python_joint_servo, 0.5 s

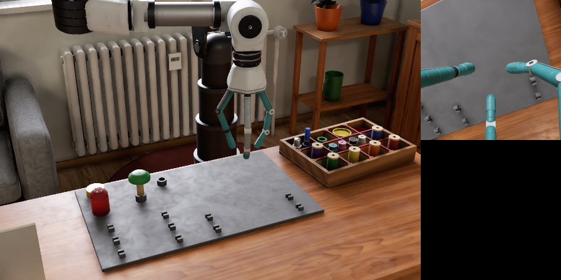R joints 76 55 -85 120 78 -88 35, 517 -232 956, 1 1 -100, 86 50 1, 51, tips 0 -32 199, 27 16 199, -28 16 199. Torso joints 439. Base. Camera 1405 -830 1534, -77 44 -46, 50 87 -1
arm.servo_j([1.327, 0.958, -1.486, 2.091, 1.368, -1.535, 0.604])
arm.gripper.move(0.051)
arm.move_thumb(0.000, -0.032, 0.199)
arm.move_index(0.027, 0.016, 0.199)
arm.move_middle(-0.028, 0.016, 0.199)
torso.move(0.439)
base.move(0.000, 0.000, 0.000)

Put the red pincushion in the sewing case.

arm.servo_j([1.320, 1.249, -1.482, 2.112, 1.403, -1.479, 0.342])
arm.move_index(0.028, 0.016, 0.199)
arm.move_middle(-0.027, 0.016, 0.199)
